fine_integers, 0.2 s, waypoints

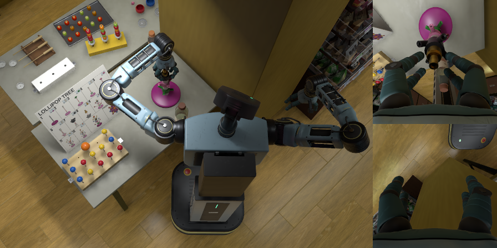R 276 -385 242, 0 0 -100, 0 100 0, 112, tips 19 -66 131, 19 66 131, -19 66 131, -19 -66 131. L 419 246 251, -14 -2 -99, 26 -96 -2, 38, tips 19 27 131, 19 -27 131, -19 -27 131, -19 27 131. Base. Camera -493 187 1897, 37 -2 -93, 1 -100 3
27614,-38539,24238,9,-31392,-28,11170,1857,-6585,13116,1857,6569,13122,-1857,6569,13122,-1857,-6569,13122,41950,24573,25114,31044,4179,-2183,3804,1856,2693,13058,1857,-2731,13141,-1857,-2682,13099,-1857,2681,13092,0,0,0

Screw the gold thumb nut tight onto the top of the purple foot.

27617,-38520,24253,7,-31386,-27,11170,1857,-6583,13117,1857,6567,13123,-1857,6567,13123,-1857,-6567,13123,42564,23708,25175,27671,13748,-2048,3788,1856,2670,13054,1857,-2705,13135,-1857,-2673,13106,-1857,2642,13132,-2,0,-1
